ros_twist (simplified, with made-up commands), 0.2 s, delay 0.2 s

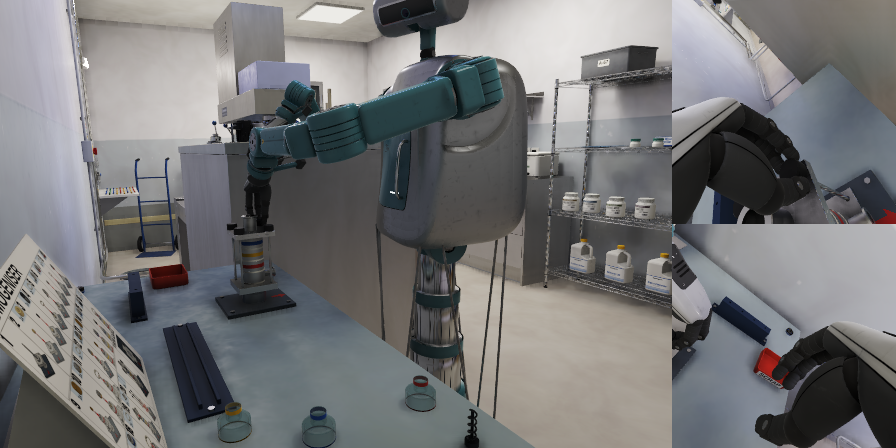R 417 -231 343, 0 0 -100, 100 8 0, 38, tips 14 20 124, 24 73 125, 7 73 125. L 456 -75 208, 0 1 -100, -37 93 0, 16, tips 19 -32 124, 24 -64 125, 5 -62 125. Base. Camera 490 1068 393, -20 -96 -18, -98 21 -3

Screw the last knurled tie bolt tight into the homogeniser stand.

right_twist: {linear: {x: 0.000, y: 0.000, z: 0.000}, angular: {x: 0.00, y: 0.00, z: 0.00}}
right_gripper: {position: 0.038}
right_thumb: {thumb_x: 0.000, thumb_y: 0.000, thumb_z: 0.000}
right_index: {index_x: 0.000, index_y: 0.000, index_z: 0.000}
right_middle: {middle_x: 0.000, middle_y: 0.000, middle_z: 0.000}
left_twist: {linear: {x: 0.001, y: 0.002, z: -0.003}, angular: {x: 0.03, y: -0.02, z: 1.18}}
left_gripper: {position: 0.019}
left_thumb: {thumb_x: 0.000, thumb_y: 0.000, thumb_z: 0.000}
left_index: {index_x: 0.000, index_y: 0.000, index_z: 0.000}
left_middle: {middle_x: 0.000, middle_y: 0.000, middle_z: 0.000}
cmd_vel: {linear: {x: 0.000, y: 0.000}, angular: {z: 0.00}}
